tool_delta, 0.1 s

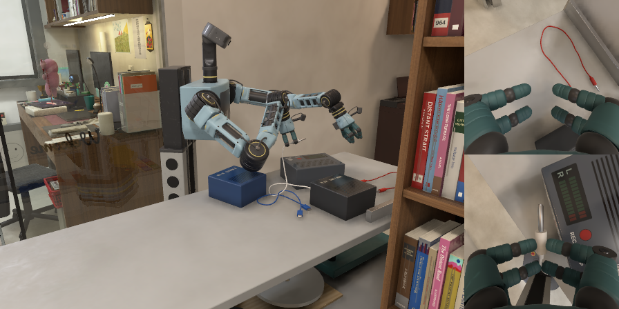R 251 442 1508, 32 94 13, -1 14 -99, 8, tips 19 -12 108, 19 12 107, -19 7 109, -19 -8 109. L 532 431 1515, 51 82 -26, -8 -26 -96, 26, tips 19 21 109, 19 -21 109, -19 -21 109, -19 22 109. Base. Camera 559, -1 30 95, 100 2 0

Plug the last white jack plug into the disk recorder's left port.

R503487502501501497492t500504497i500493495m500491493r500509493 L500501501500500500499t500500500i500500500m500499500r500500500 B500500500
